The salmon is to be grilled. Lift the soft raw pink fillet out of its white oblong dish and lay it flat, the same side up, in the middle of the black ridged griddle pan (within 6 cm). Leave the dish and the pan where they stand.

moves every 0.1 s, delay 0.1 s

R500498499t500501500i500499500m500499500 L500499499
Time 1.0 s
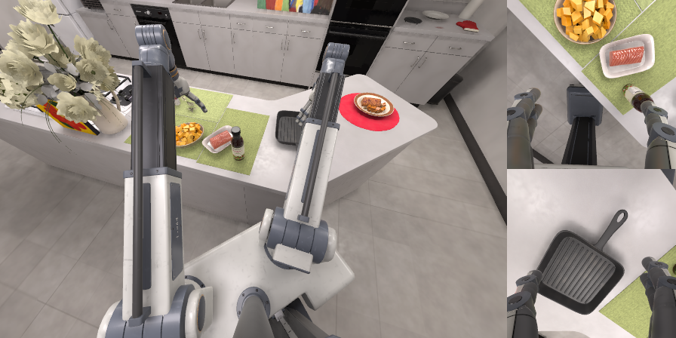C557 R567626401500600501412501452126t500425646i512574647m488574647e560573378 L437609383500600500588500547126t500575645i512426647m488426647e439557360

R493500499500502500500t500509500i500491500m500491500 L495499498
R482502500500506500500t500512500i500488500m500488500 L488500497
R470504502500511500500t500511500i500489500m500489500 L480500496
R460505504500514501500t500508499i500490499m500490499 L474501495
R454506506500516501500t500506500i500489500m500489500 L468501493
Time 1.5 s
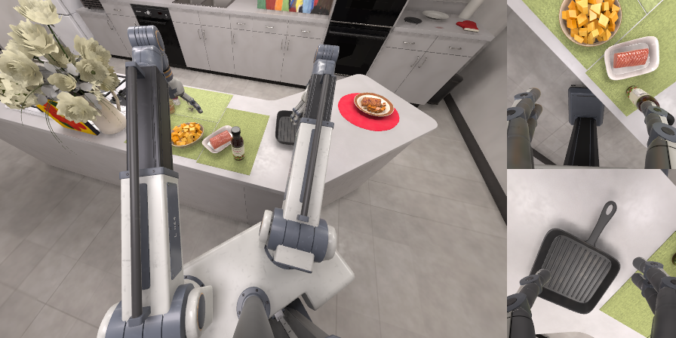C557 R555628403500600500406500466103t500439646i512559647m488559647e550575379 L429610382500600500588500547126t500575645i512426647m488426647e432558359

R452506507501517501500t500506500i500489500m500489500 L464501491
R451506507501517501500t500506500i500488500m500488500 L462500490
R451506507500516501500t500507500i500496500m500496500 L462500489
R451506508500516501500t500508500i500496500m500496500 L466499489
R451506508500517501500t500509500i500497500m500497500 L472498490
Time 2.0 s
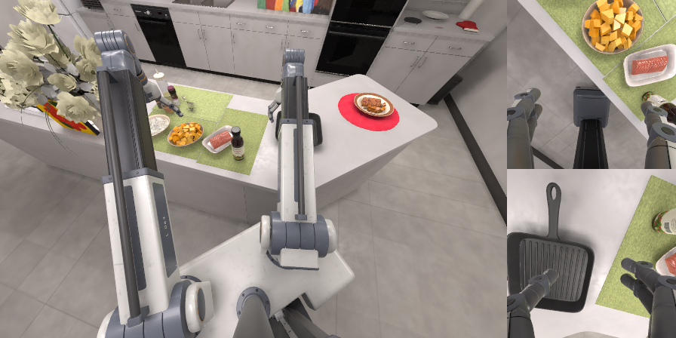C557 R528632408499600501400499496081t500449646i512547647m488547647e529579383 L410611378500600500588500547126t500575645i512426647m488426647e416559355

R452506508501517501500t500501500i500496500m500496500 L479498492
R452506508501516502500t500510500i500488499m500488499 L485498494
R452506507500516502500t500502500i500499500m500499500 L492499496
R451506506500516501500i500499500m500499500 L497499497
R451507505501517501500t500499499i500505500m500505500
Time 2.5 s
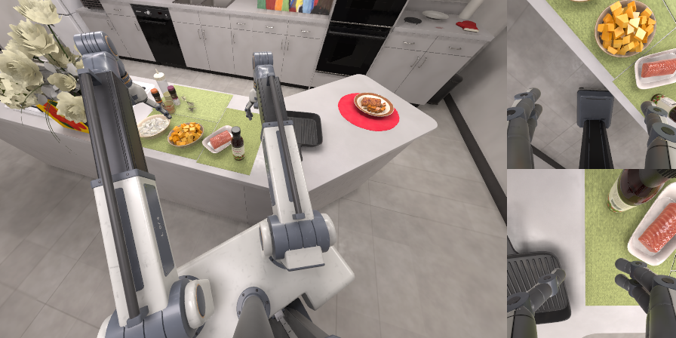C557 R502636412498600502404497527068t500456646i512541647m488541647e508582387 L403610375500600500588500547126t500575645i512426647m488426647e410559353

R452507504501517501500
R452507504500516501500 L501498499
R451508502500516502500
R452510500501517502500
R453512498501517501500
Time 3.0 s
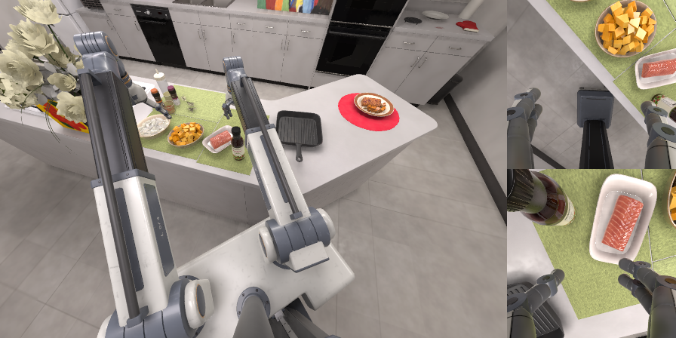C557 R475641414497600503417496555071t500456645i512543646m488543646e486586390 L403610375500600500588500547126t500575645i512426647m488426647e410559353

R457515495501516501500
R463519492500516501500
R474521492500515501500
R486519495501512501500
R496513497501507501500
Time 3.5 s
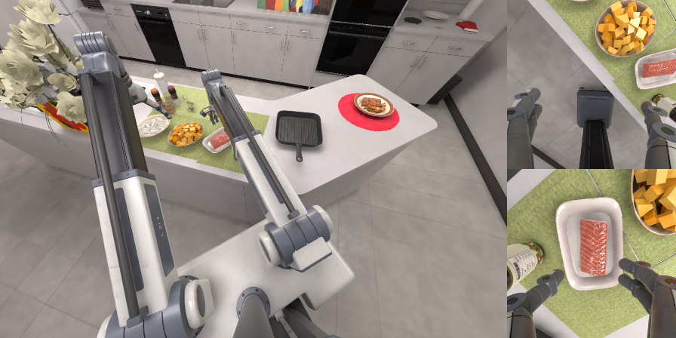C557 R458652412497600505436494576071t500456645i512543646m488543646e472595387 L403610375500600500588500547126t500575645i512426647m488426647e410559353

R500505497
R500500498
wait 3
R501498499
R501497498 L501497498
R501497498
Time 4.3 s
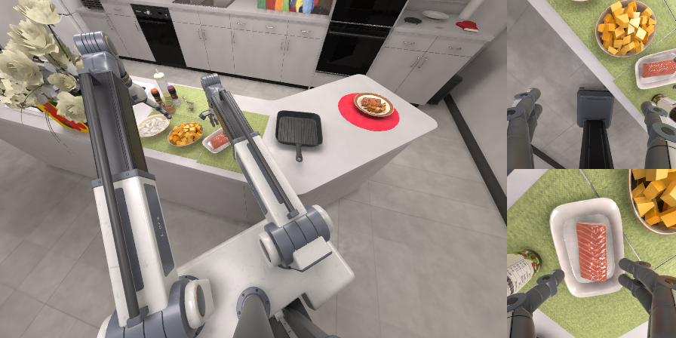C557 R458654412496600505437494578071t500456645i512543646m488543646e472596387 L403610375500600500588500547126t500575645i512426647m488426647e410558353

hold
hold
R498507500
R495517500
R496527500
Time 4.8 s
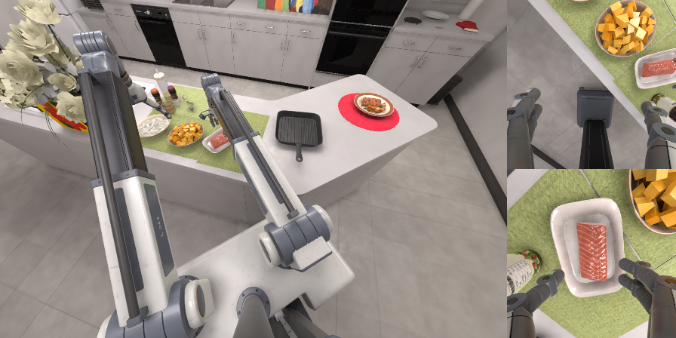C557 R457656412496600505437494578071t500456645i512543646m488543646e471599387 L403610375500600500588500547126t500575645i512426647m488426647e410558353

R498533499
R500531499500499501500
R500525499
R501517499
R500510498
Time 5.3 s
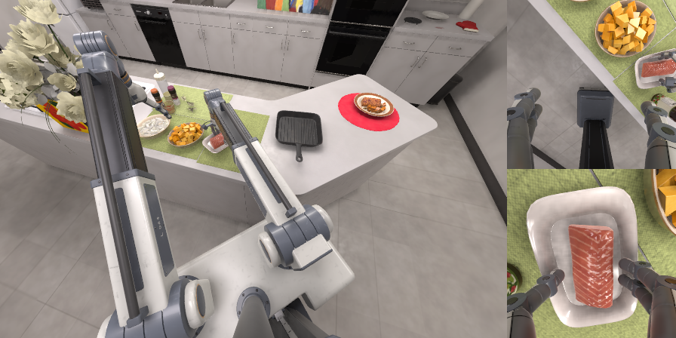C557 R456672412496600505436494577071t500456645i512543646m488543646e471612387 L403610375500600500588500547126t500575645i512426647m488426647e410558353

R500504498500500500500
hold
hold
R501499499t500505500i500496500m500496500
R501500499t500513500i500488500m500488500
Ri500488500m500488500
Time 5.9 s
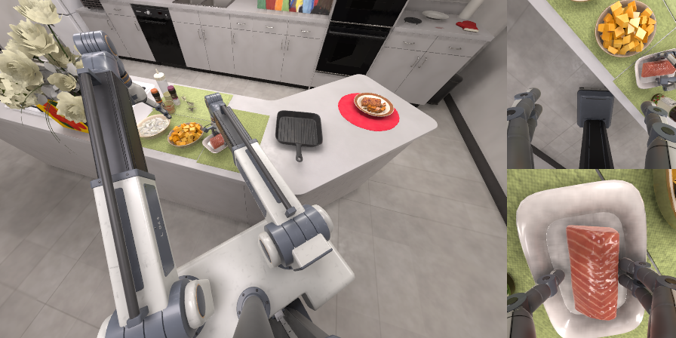C557 R456674412496600504436494577066t500458645i512542646m488542646e471613387 L403610375500600500588500547126t500575645i512426647m488426647e410558353

Rt500511500i500488500m500488500
Rt500503500i500498500m500498500
R500499500t500508499i500495499m500495499
Rt500513497i500491498m500491498
hold
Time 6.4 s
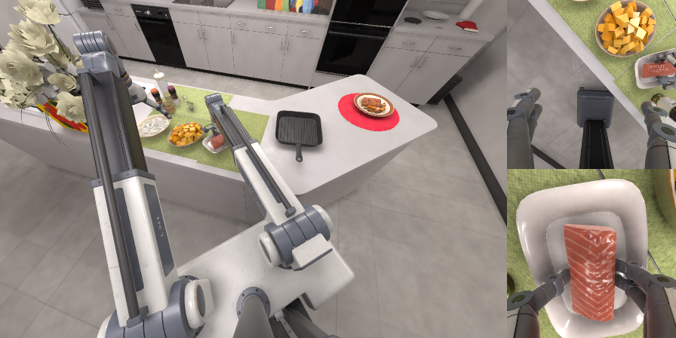C557 R456674412496600504436494577049t500467645i512532646m488533646e471613387 L403610375500600500588500547126t500575645i512426647m488426647e410558353

Rt500512498m500491499
Rt500511498i500492499
Ri500492499m500492499
R500498499t500511498i500491499m500491499
R500495499
R500491499m500491498
R501484499t500511497i500491498
R501477499
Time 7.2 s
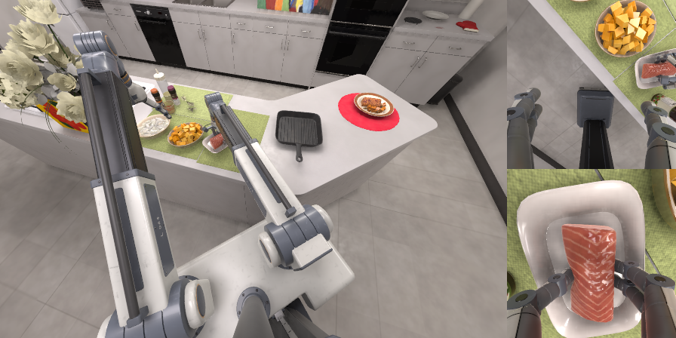C557 R456672412496600504436494577042t500470645i512529647m488530646e471610387 L403610375500600500588500547126t500575645i512426647m488426647e410558353

R501469499
R500466499
R500470499
R500476499
R500486499
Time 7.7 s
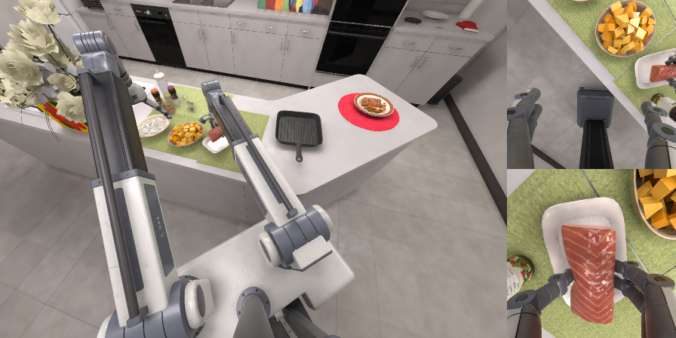C557 R456657412496600505436494577041t500471645i512529646m488529646e471598387 L403610375500600500588500547126t500575645i512426647m488426647e410558353

R500494499t500511498
hold
hold
R510498501i500491498m500491498
R521498503t500511497
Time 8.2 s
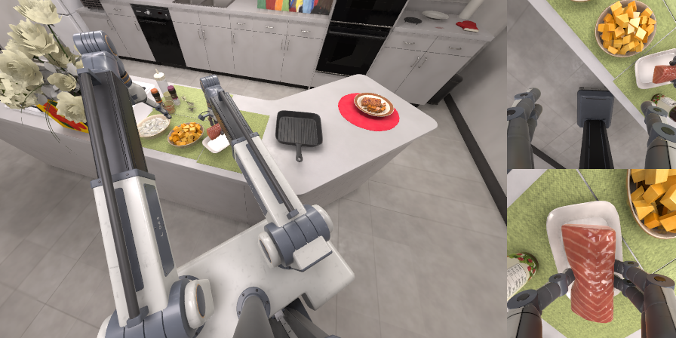C557 R458655412496600504436494577041t500471645i512529646m488529646e472597387 L403610375500600500588500547126t500575645i512426647m488426647e410558353

R532499505
R539499507
R545499509
R548498510
R549498509
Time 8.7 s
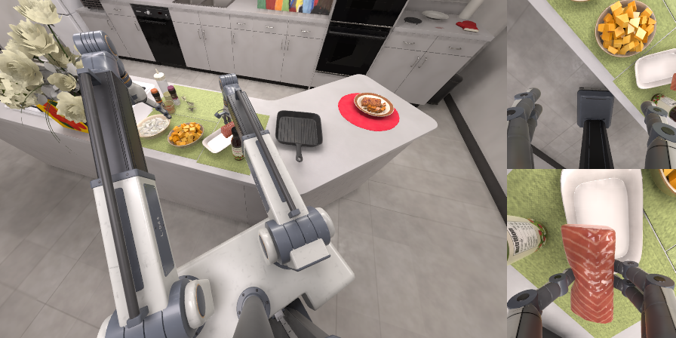C557 R479656417496600504436494577040t500471645i512528646m488529646e490598390 L403610375500600500588500547126t500575645i512426647m488426647e410558353

R550498509
R550498509
R549498509
R549499509
R550499509
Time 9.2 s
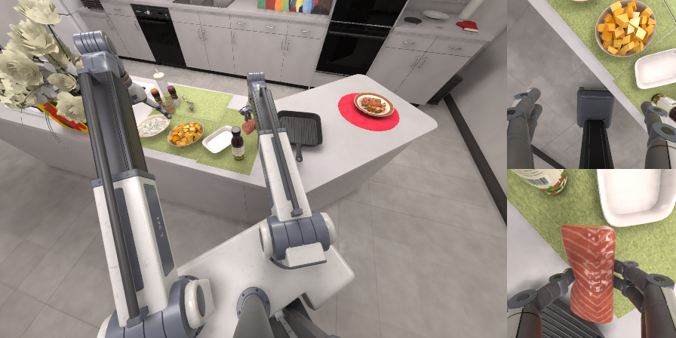C557 R506656422495600504436494577040t500472645i512528646m488529646e512598395 L403610375500600500588500547126t500575645i512426647m488426647e410558353

R550499509
R549499509
R549500509
R550501509
R550502509
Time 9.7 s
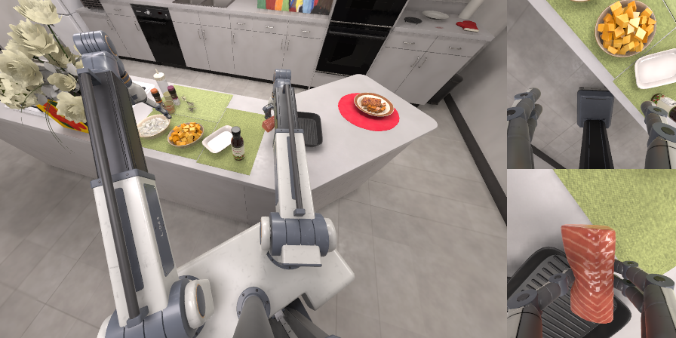C557 R533657428496600504436494577040t500472645i512528646m488529646e535599400 L403610375500600500588500547126t500575645i512426647m488426647e410558353

R549503509
R548506508
R547510508m500492499
R543515508
R538520507
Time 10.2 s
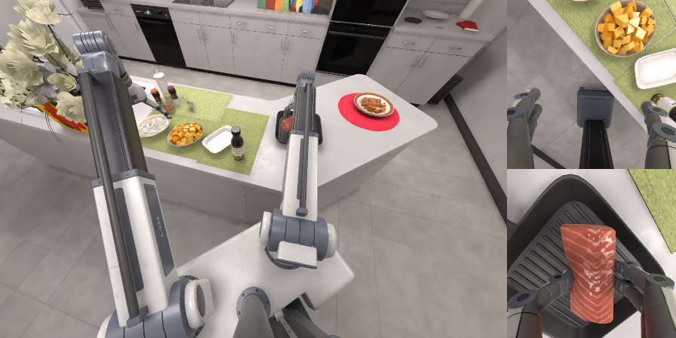C557 R558662433496600504436494577040t500472645i512528646m488529646e556603406 L403610375500600500588500547126t500575645i512426647m488426647e410558353

R526523504
R514521501t500510498i500492499
R506515499
R502508499t500509498i500493499m500493499
R500503499
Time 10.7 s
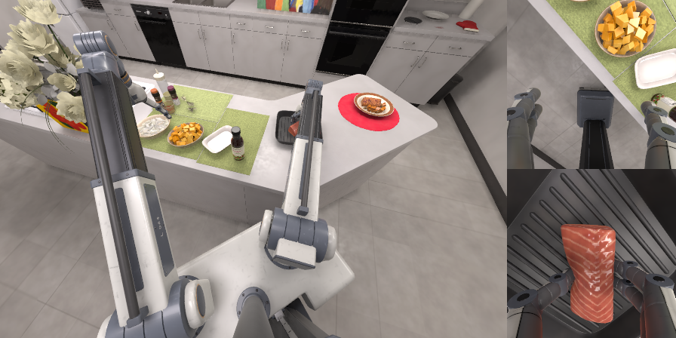C557 R566673434496600504436494577040t500471645i512528647m488529647e563612407 L403610375500600500588500547126t500575645i512426647m488426647e410558353

Rt500508498i500494499m500494499
hold
Rt500507499i500494499m500494499
R499499499500500501500t500506499i500495499m500495499
Rt500501499i500500499m500499499
Rt500491500i500509500m500508500
Rt500485500i500514500m500514500
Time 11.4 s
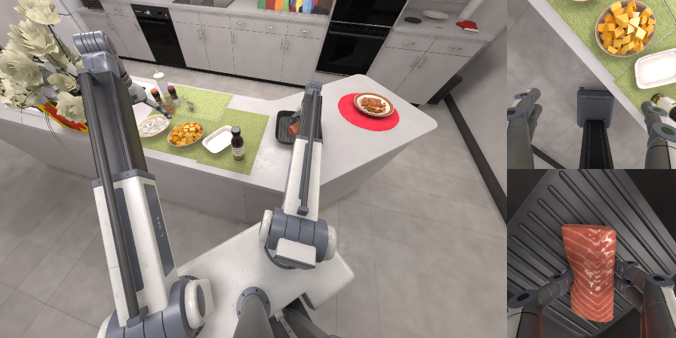C557 R566673435496600504436494577045t500469645i512531647m488532647e563612408 L403610375500600500588500547126t500575645i512426647m488426647e410558353

Rt500485500i500513499m500513499
Rt500486500
Rt500490500i500504500m500504500
Rt500493499i500501500m500501500
R501498499
